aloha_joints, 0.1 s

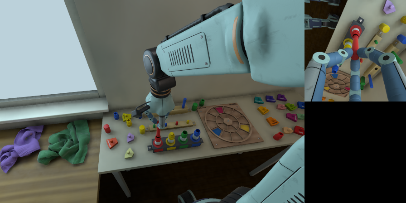R joints 0 -8 125 1 55 19, 309 4 206, -2 1 -100, 94 -33 -2, 10, tips 0 -13 146, 11 6 147, -11 6 146. Torso joints 234. Base. Camera 45 173 661, 59 -32 -74, -47 -88 0
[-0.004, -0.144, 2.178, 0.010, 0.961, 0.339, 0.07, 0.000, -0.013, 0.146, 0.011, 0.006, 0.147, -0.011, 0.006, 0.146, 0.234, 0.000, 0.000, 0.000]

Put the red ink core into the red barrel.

[-0.004, -0.126, 2.197, 0.010, 0.924, 0.338, 0.00, 0.000, -0.005, 0.142, -0.001, 0.000, 0.140, 0.000, 0.000, 0.140, 0.234, 0.000, 0.000, 0.000]
